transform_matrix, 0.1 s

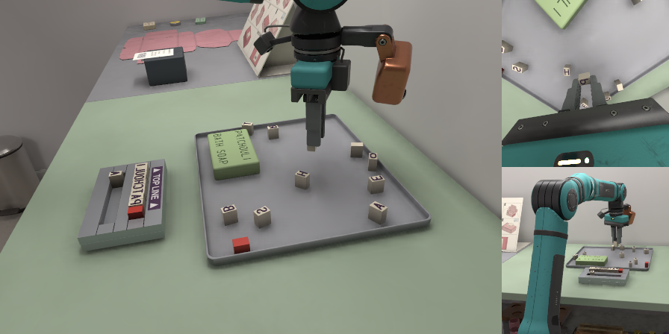R 810 64 79, 0 0 -100, 28 96 0, 19. Camera 769 -464 349, -10 85 -52, 99 7 -8
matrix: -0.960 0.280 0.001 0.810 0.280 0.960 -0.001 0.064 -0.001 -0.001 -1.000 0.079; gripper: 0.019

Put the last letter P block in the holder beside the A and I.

matrix: -0.997 -0.083 0.000 0.753 -0.083 0.997 -0.001 0.061 0.000 -0.001 -1.000 0.085; gripper: 0.000
